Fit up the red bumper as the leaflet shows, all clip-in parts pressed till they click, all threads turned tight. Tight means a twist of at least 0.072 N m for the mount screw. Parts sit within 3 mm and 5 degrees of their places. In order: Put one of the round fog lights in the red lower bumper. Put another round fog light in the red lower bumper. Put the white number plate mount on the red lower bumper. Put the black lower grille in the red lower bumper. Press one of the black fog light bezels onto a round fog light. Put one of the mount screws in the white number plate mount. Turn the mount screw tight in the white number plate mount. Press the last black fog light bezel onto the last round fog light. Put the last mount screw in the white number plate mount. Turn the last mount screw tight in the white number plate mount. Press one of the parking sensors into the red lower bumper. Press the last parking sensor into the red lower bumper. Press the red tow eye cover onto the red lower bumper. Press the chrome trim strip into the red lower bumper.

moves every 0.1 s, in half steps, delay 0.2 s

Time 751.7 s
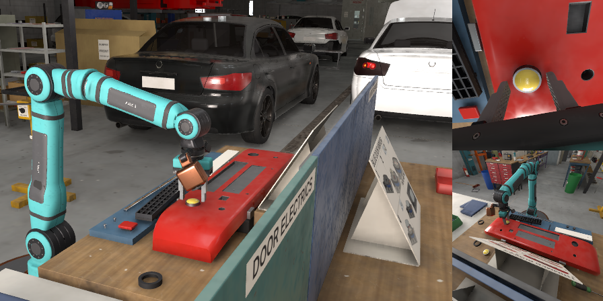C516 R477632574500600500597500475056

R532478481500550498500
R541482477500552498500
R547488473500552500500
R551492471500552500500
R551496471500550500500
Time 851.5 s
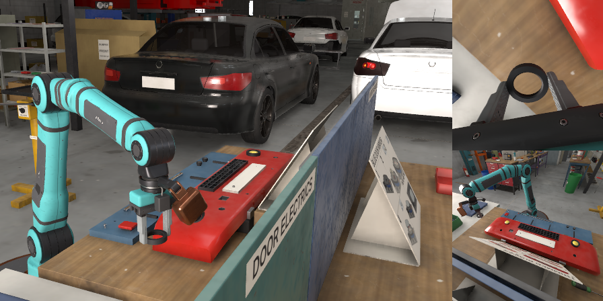C516 R459630510500600500573500568058

R539486649500450500500
R541494653500450500500
R543496655502450500500
R543498657502454500500
R543500657502458498500
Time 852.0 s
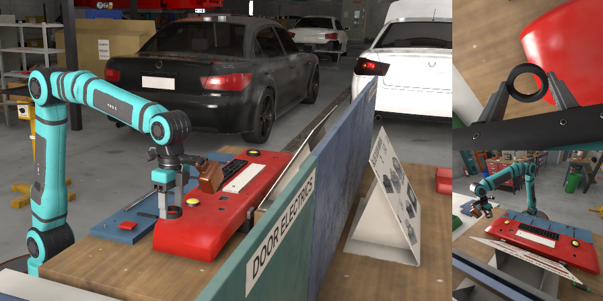C516 R466626536500600499546501589058

R541504655502460498500
R541508649502458498500
R533514625502458500500
R526518595502458500500
R513518556502468500500
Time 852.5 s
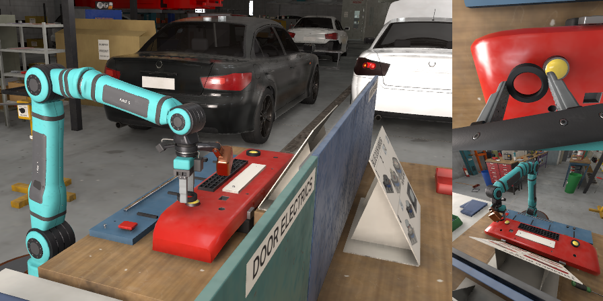C516 R475626565500600499518501598058

R505516528
R502510512500490498500
hold
hold
hold
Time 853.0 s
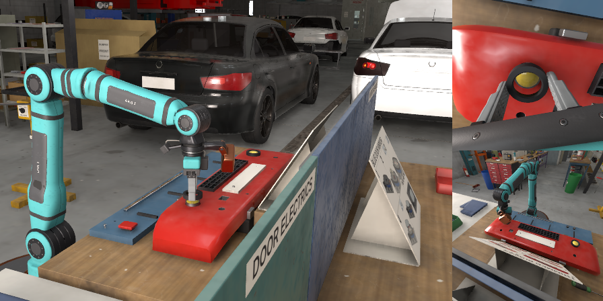C516 R477630574500600500501500600058

hold
R498498500
hold
R496498498
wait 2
R498498500
hold
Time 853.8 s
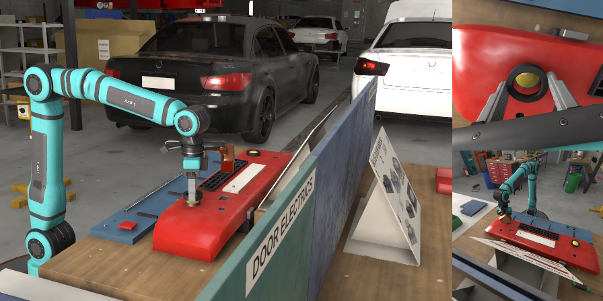C516 R477630574500600500500500600058

hold
R498506500500504500500
R498512500500508500500
R498520500500522500500
R498524500500532500500
R498524502500534500500
R498522502500528500500
R498522502500518500500
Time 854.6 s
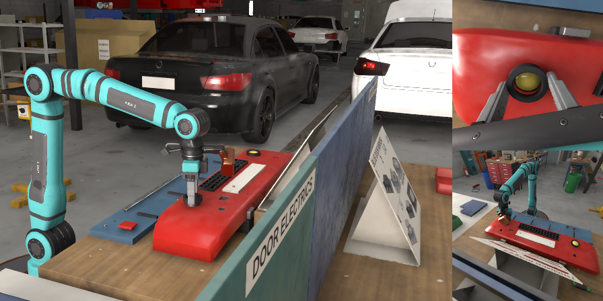C516 R477633574500600500509500600058

R498522500
R498524500
R498522500
R496514500
R496504500
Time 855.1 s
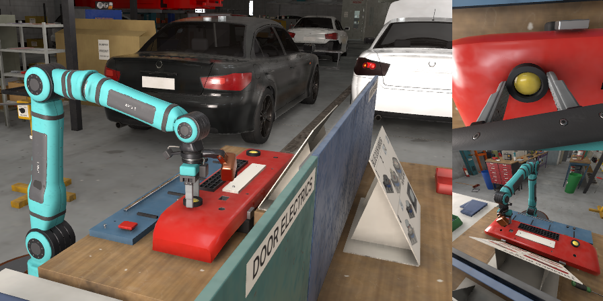C516 R477635574500600500521500598058

R498496500
R498490500
hold
hold
hold
R496490500500500500514
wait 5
R500496500
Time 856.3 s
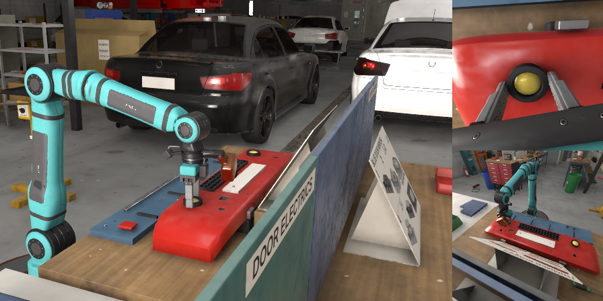C516 R477634574500600500521500598070

R500484500
R496468502500498500500
R486462500500486500500
R466462497500474500500
R432470491500462500500
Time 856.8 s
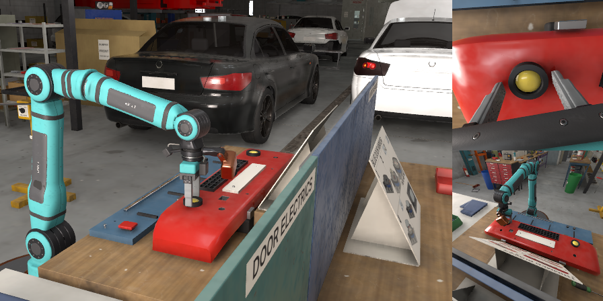C516 R477632574500600500521500598072

R398478484500456500460
R370484479500458500460
R356490479500460500460
R350494479500458500478
R348498479500454500500
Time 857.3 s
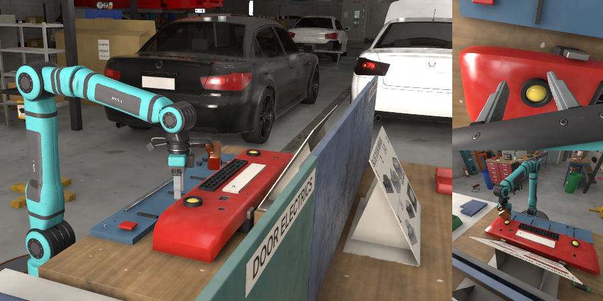C516 R464627572500600500499500600048

R346500477500452502500
R348506477500452502500
R356516479500450502500
R366528481498450502500
R386546484498448502500
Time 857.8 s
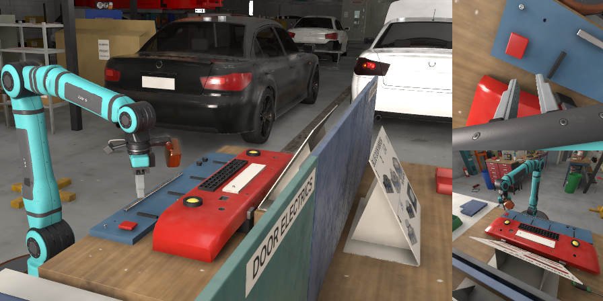C516 R436627568501600500470500595026

R408560488498450502500
R436572491500452502500
R458574495500458502500
R476562497500468502500
R488546500
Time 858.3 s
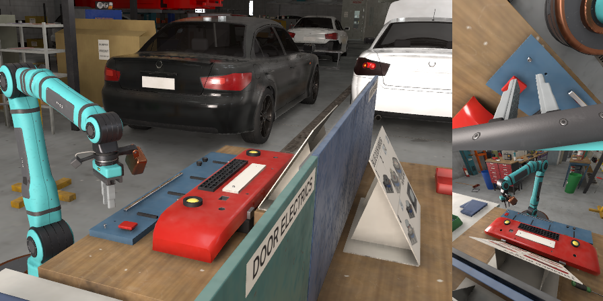C516 R415635565501600500440500580026

R494524500500490500500
hold
R498502500
hold
hold
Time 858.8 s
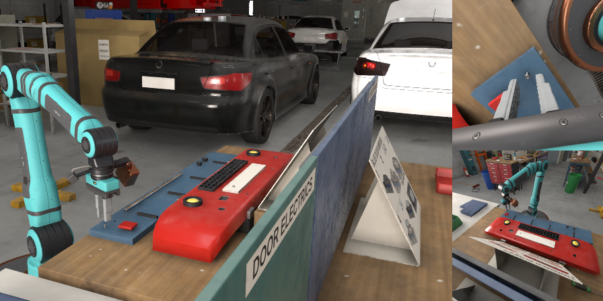C516 R412644564500600500429500571026

R500512502
R500524502
R500532502
R498530502
R498520502
hold
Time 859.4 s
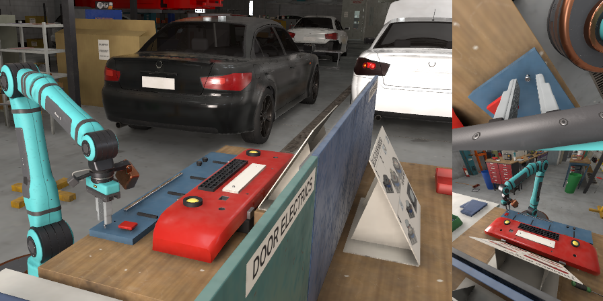C516 R412647564500600500429500571026

hold
hold
R498498500500500500474
hold
hold
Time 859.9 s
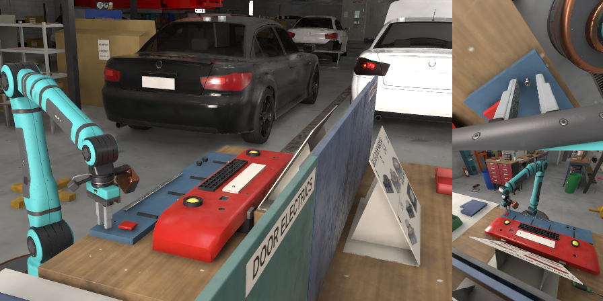C516 R412650564500600500429500571026

hold
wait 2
R500480502
R500460502498496500500
R504426506498484500500
R510400512500470500500
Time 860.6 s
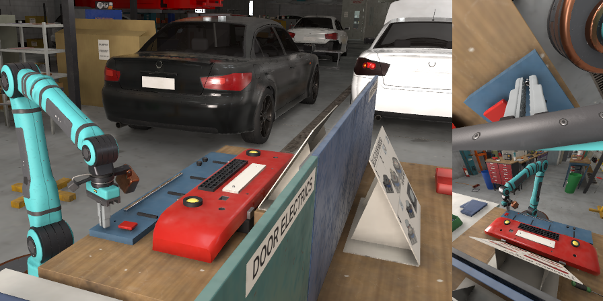C516 R412650564500600500429500571008

R524388523500458500500
R539390535500452500500
R559406549500448500500
R577424564500448500500
R594448580502446500500
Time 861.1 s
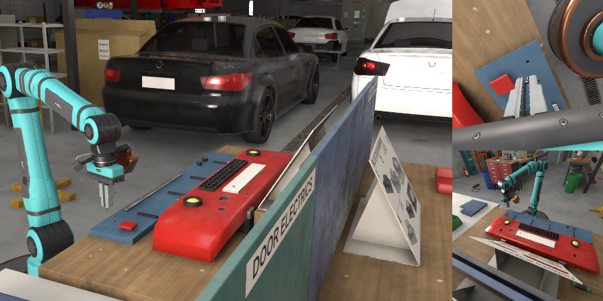C516 R415633567500600500417500556008

R608468590502448500500
R616484599502448500500
R620492601502450500500
R622496605502450498500
R624500605502450498500
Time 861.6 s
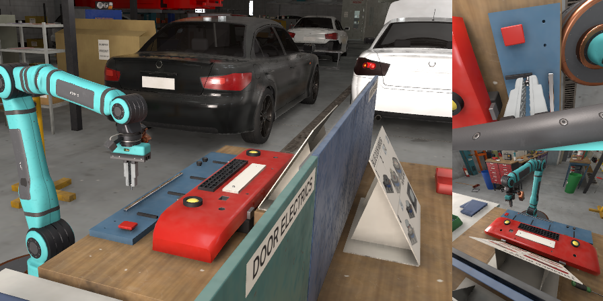C516 R433623581499600499403500525008

R624500605502450498500
R624500605502450498500
R624500605502450498500
R624500605500450498500
R624500605500450500500
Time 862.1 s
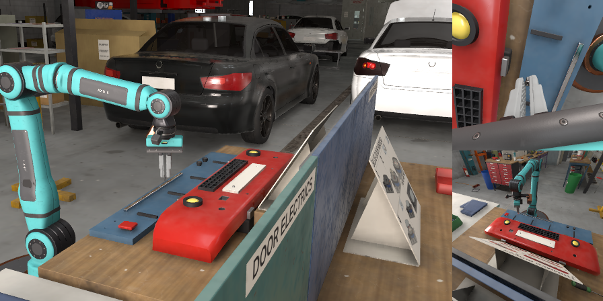C516 R456622600500600500400500493008

R624500605500450500500
R624500603502450500500
R622502603502450500500
R622500603502450498500
R622500603502450498500
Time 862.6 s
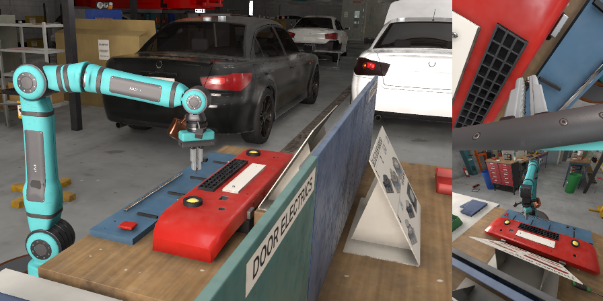C516 R480622619500600499408499461008

R622500603502450498500
R622500603500452500500
R622502603500454500500
R622502603500458500500
R620506601502458498500
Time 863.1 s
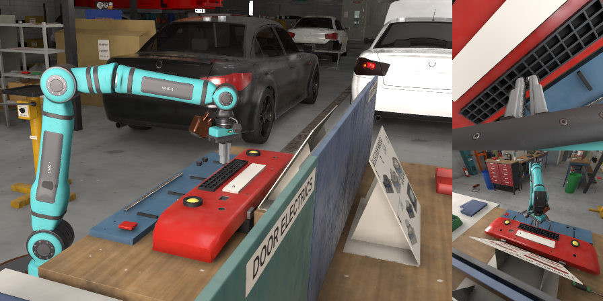C516 R504623638500600500426500433008

R616510595502458498500
R594518578502456498500
R569522558500458498500
R539522535500468498500
R518518516500478498500
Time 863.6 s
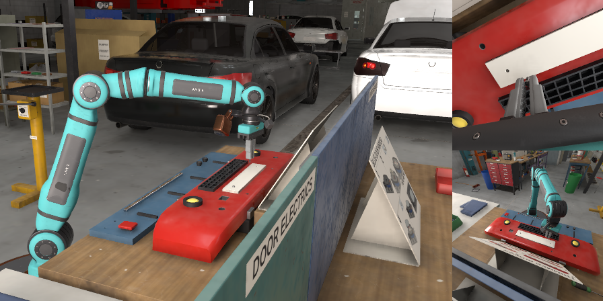C516 R527624657500600500448500415008

R506510506
R500504502
hold
hold
hold
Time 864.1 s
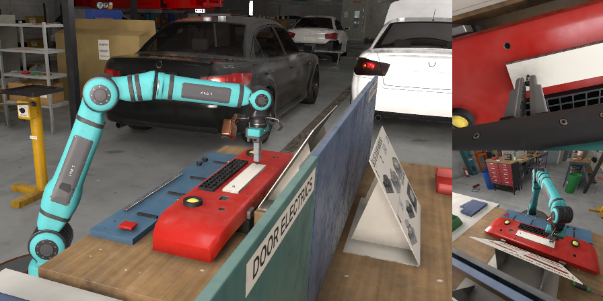C516 R532628661500600500461500408008

R498504500
R498512500
R498520500
R496522498
R496522498
R496520498
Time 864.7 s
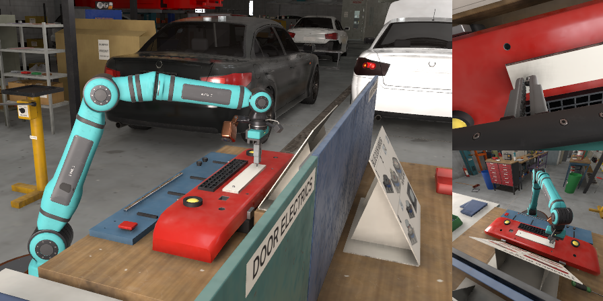C516 R532630661500600500462500408008

R498514500
hold
hold
hold
R498504500
R498504500500508500500
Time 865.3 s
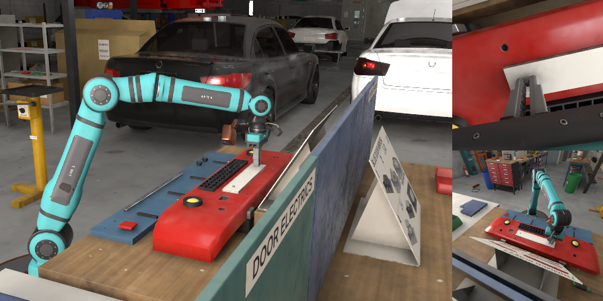C516 R532633661500600500462500408008

R498504500500546500500
R498504500500592500500
R498504500502630500500
R498504500502648500500
R498504500502656498500
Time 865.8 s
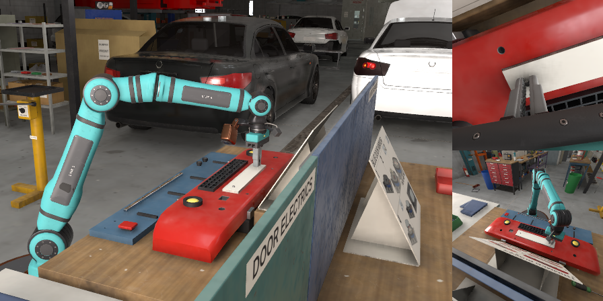C516 R532633661500600499446500416008

R498504500502658498500
R498504500500658498500
R498504500500658498500
R498504500500658498500
R498504500502660498500
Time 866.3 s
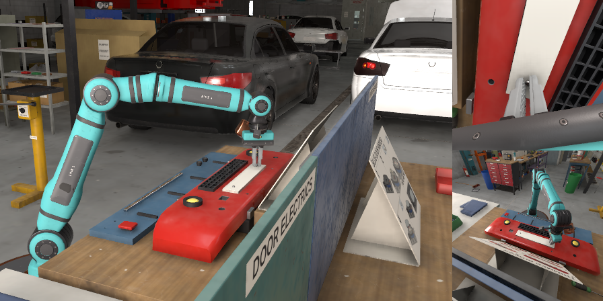C516 R532633661500600500400500500008

R498504500502660498500
R498504500500660498500
R500504500500660500500
R500504500500658500500
R500504500500658500500
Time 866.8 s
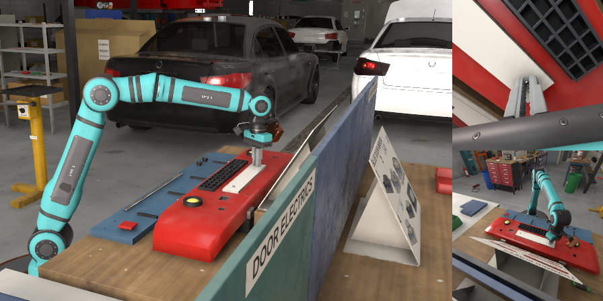C516 R532633661500600500449500586008

R500504500500658498500
R500504500500660498500
R500502500498660498500
R500502500500660500500
R498502500500658500500
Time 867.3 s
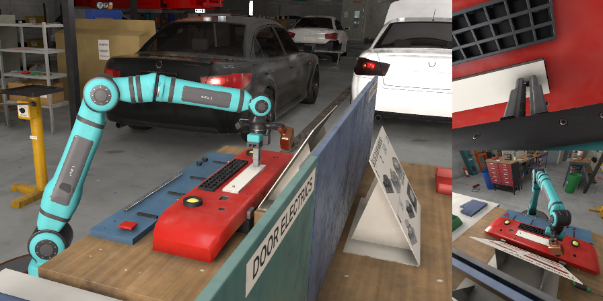C516 R532633661500600500549500587008

R498502500500658500500
R498502500500658500500
R498502500500660500500
R498502500500660500500
R498502500500660500500
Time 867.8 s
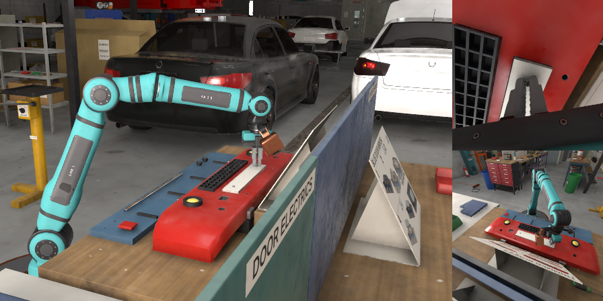C516 R532633661500600500600500502008

R498502500500652500500
R498502500500612500500
R498502500502566500500
hold
hold
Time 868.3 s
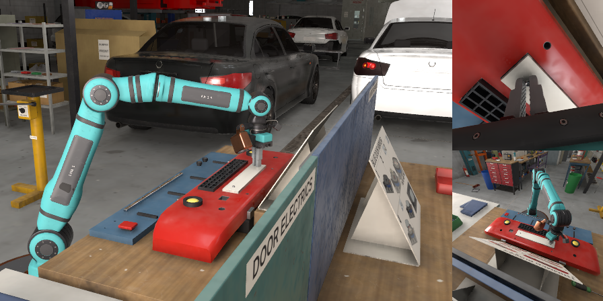C516 R532633661500600499555499417008

R498502500500504500500
hold
hold
hold
R498502500500500500510
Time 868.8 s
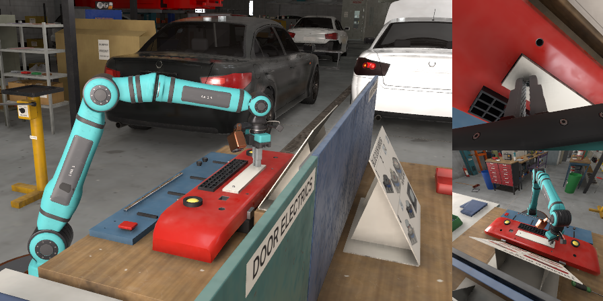C516 R532633661500600500544500410008

hold
hold
hold
R498500500500492500500
R498500500500456500500
R498500500500414500500
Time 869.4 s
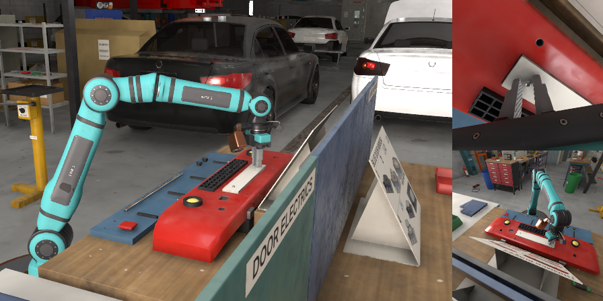C516 R532633661500600500544500410018

R496500498500378500500
R496500498500360500500
R496500498500354500500
R498500498500352500500
R498500500500352500500
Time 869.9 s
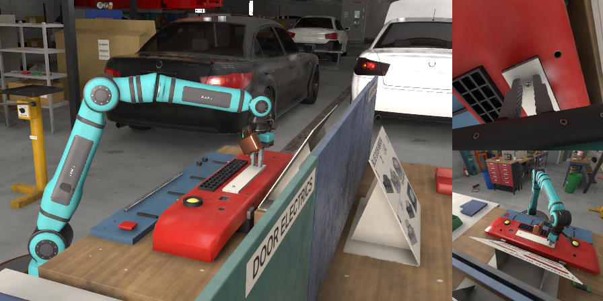C516 R532633661500600500588500452018

R498500502500352500500
R496500502500352500500
R496500502500352500500
R496500502500350500500
R496500500500350500500
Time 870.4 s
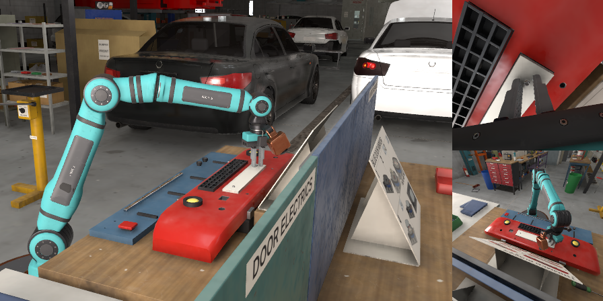C516 R532633661500600500589500546018

R496500500500350500500
R496500500500352500500
R496500500500352500500
R496500500500352502500
R496500498500352502500
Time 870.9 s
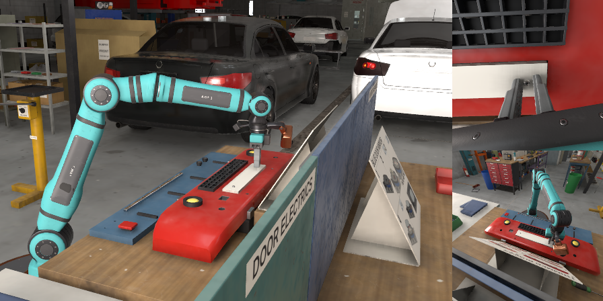C516 R532633661500600499510500599018

R496500498500352502500
R496500496500350500500
R496500496500350500500
R496500498500350500500
R498500498500352500500
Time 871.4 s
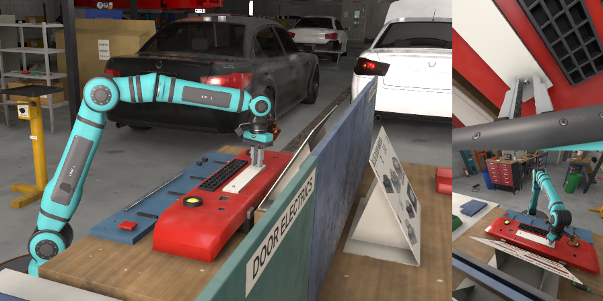C516 R532633662500600500423500564018

R498500498498352500500
R498500496498352500500
R498500496498352500500
R498500498498352500500
R500500498500352500500
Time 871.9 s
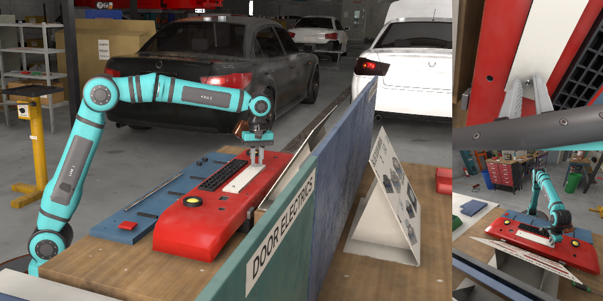C516 R532633661500600500404500472018

R500500498500358500500
R500498498500394500500
R500496498498436500482
hold
hold
